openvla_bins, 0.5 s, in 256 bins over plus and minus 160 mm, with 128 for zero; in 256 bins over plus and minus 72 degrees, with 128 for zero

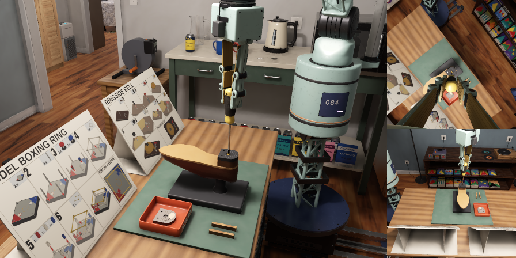R 105 -88 972, -1 90 44, 45 39 -80, 32. Base. Camera 1505, 1 -90 -43

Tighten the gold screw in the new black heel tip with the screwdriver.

127 128 127 129 57 93 0 128 128 128
